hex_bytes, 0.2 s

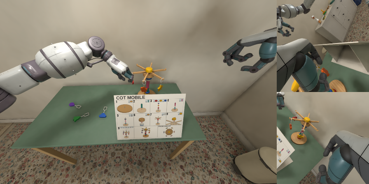R 420 197 361, 0 100 0, -43 -1 90, 17, tips 24 32 133, 26 84 135, 9 54 93. L -71 358 487, 34 93 16, -80 20 57, 16, tips 24 -32 134, 26 -83 135, 9 -55 93. Base. Head -2 43. Camera 643, 0 69 73, 100 0 0

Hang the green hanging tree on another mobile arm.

800800800800800800DC18008008008008008008008008009739D286B8BAA0187CDE5800800800800800800800800800800800800800800
